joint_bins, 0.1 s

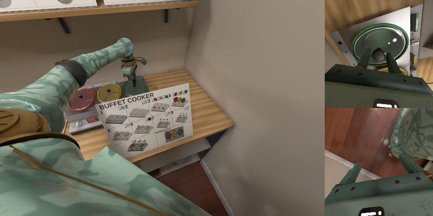R joints 28 29 -128 52 -117 20 -129, 83 -324 558, -26 0 -97, -1 100 0, 110. L joints 70 52 -64 56 108 -105 -35, 529 497 1006, 0 0 -100, -93 -36 0, 44. Torso joints 429. Base. Head 30 50. Camera 104 39 1462, 56 32 -77, 50 -87 0

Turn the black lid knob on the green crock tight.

128 128 128 128 127 128 129 255 129 129 126 129 129 129 170 103 128 128 128 128 128 128
